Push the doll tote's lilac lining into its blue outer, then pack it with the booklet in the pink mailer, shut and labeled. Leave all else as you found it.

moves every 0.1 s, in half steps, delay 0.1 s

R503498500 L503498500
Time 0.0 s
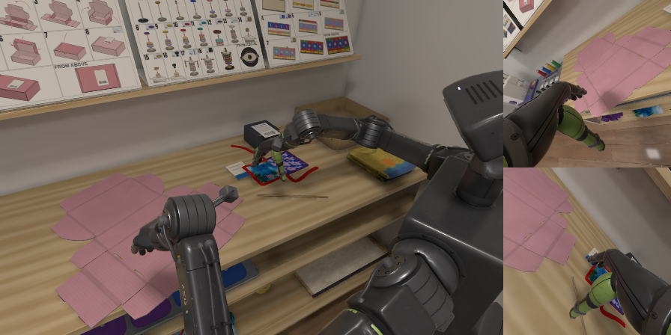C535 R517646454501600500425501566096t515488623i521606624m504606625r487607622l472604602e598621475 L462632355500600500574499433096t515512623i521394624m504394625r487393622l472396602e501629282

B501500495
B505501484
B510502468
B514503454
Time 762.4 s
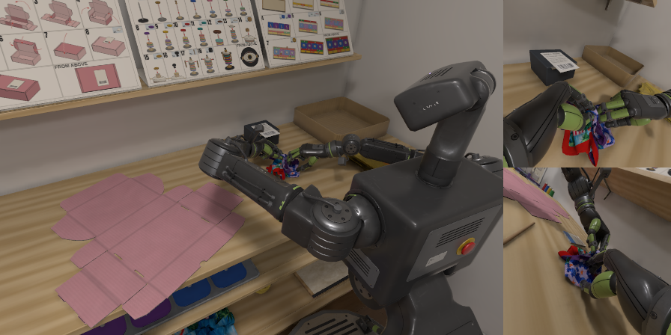C535 R548678503458590510413456521031t516542623i520594627m504581625r490540566l479539559e662648471 L531666506582557502502500400000t516458623i524448626m506451623r491462558l480462555e483609413

Ri501507498
Ri501506499
Ri500505499
Ri500503499
Ri500506498
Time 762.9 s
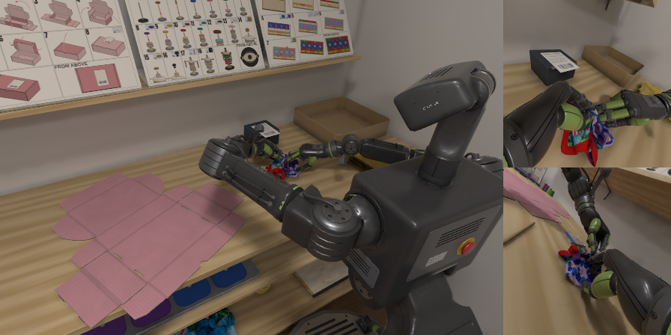C535 R548678503458590510413456521033t516542623i521600626m504581625r490540566l479539559e662648471 L531666506582557502502500400000t516458623i524448626m506451623r491462558l480462555e483609413

R500504497500500497500 L499498498
R499504498499498493500i500506498
R499504498498498491500i500506498 L496498498
R499506498497498487500e486484512 L496498498
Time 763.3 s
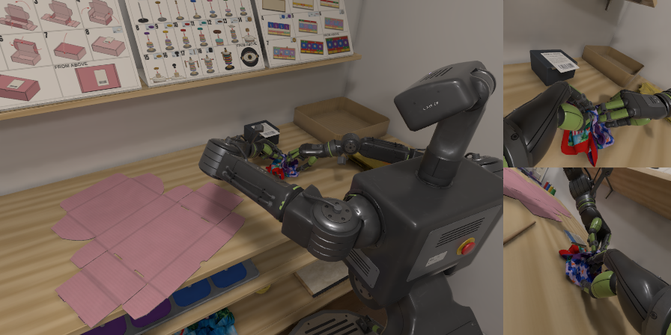C535 R548678503460591510411459520033t516542623i520600626m504581625r490540566l479539559e661648471 L531666506582557502502500400000t516458623i524448626m506451623r491462558l480462555e483609413

R499506498497496484500 L496500498
R497506500497496484500 L494500500
R497506500496496485500 L494498500
R499506498497496487500
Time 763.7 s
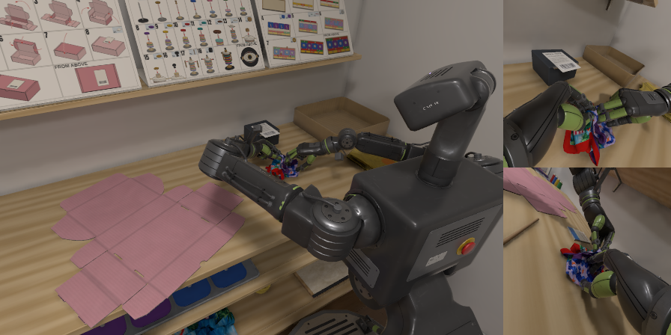C535 R548678503469595507407468519033t516543623i520602625m504581625r490540566l479539559e658644474 L529667506582557502502500400000t516458623i524448626m506451623r491462558l480462555e483609413

R500508500498498488500 L496498498
hold
R500508497499498496500
hold
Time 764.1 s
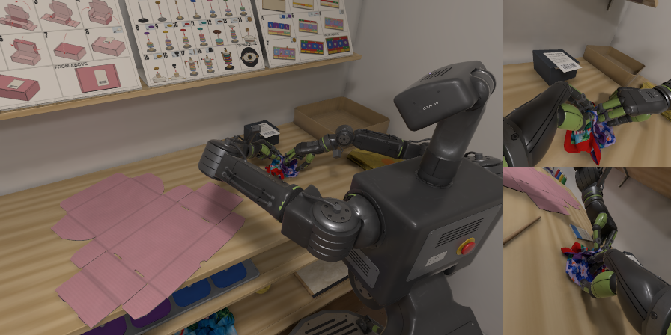C535 R548678503474596505405473518033t517543623i520602625m504581625r490540566l479539559e655642475 L529667506582557502502500400000t516458623i524448626m506451623r491462558l480462555e483609413

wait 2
Rt500496501i501502499
Rt499494502i502504499
hold
Ri501504499
Ri501504499
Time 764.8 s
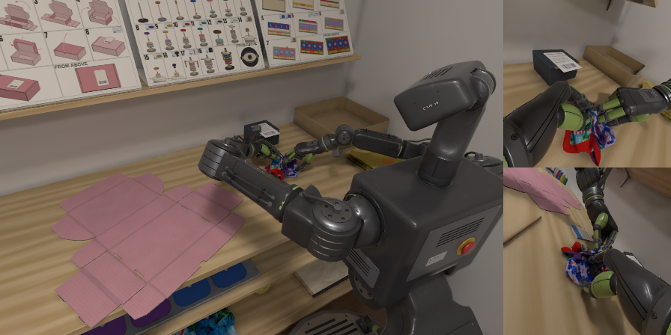C535 R548678503474596505405474517033t516543622i521602625m504581625r490540566l479539559e655642475 L529667506582557502502500400000t516458623i524448626m506451623r491462558l480462555e483609413

Ri500505499
hold
Ri501506498
Ri501510497
Ri501510496
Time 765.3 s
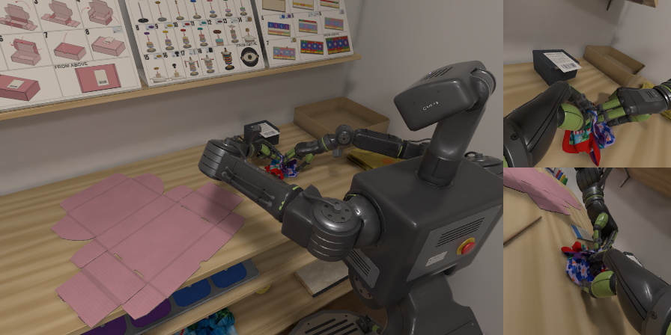C535 R548678503474596505405474517034t516544622i521605624m504581625r490540566l479539559e655642475 L529667506582557502502500400000t516458623i524448626m506451623r491462558l480462555e483609413

Ri501506498
Ri501504498
hold
Ri501508497
Ri501509496
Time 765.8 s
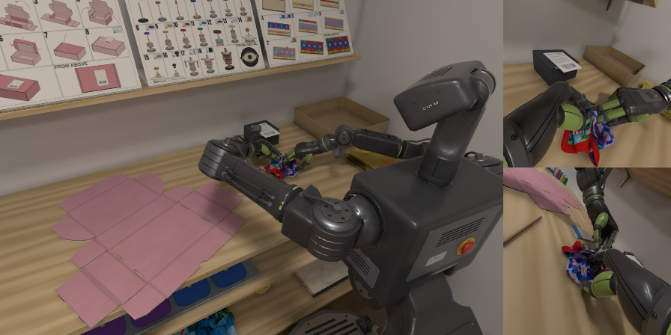C535 R548678503474596505405474517033t516545622i522606624m504581625r490540566l479539559e655642475 L529667506582557502502500400000t516458623i524448626m506451623r491462558l480462555e483609413

Ri501509496
R502506499499500496500i500506497
R502506499499498493500i500504498 L499498498
R503506497499496493500
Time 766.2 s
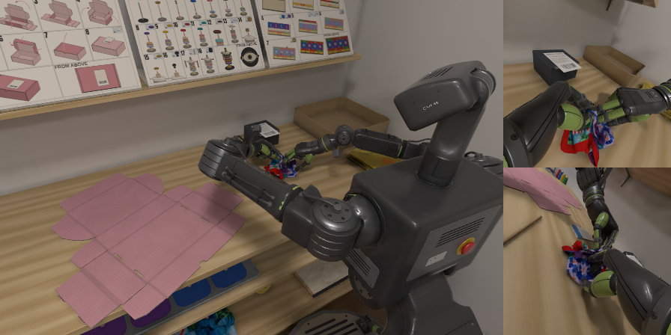C535 R548678503475597505405475517033t517545622i521606624m504581625r490540566l479539559e654642475 L529667506582557502502500400000t516458623i524448626m506451623r491462558l480462555e483609413

R503506497498496491500i501504498 L497498500
R503506497497494490500
R502508496499494490500i501504498 L499498498
R502508496499494490500 L499500498
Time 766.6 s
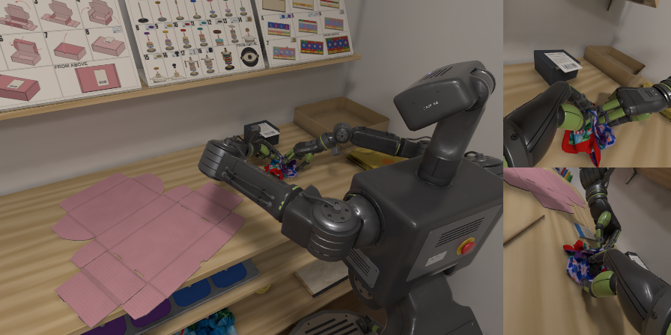C535 R548678503480598503403480514032t516545622i521605625m504581625r490540566l479539559e652640476 L528667506582557502502500400000t516458623i524448626m506451623r491462558l480462555e483609413

R503508497498496491500
R503508497499498493500
Ri501504498
hold
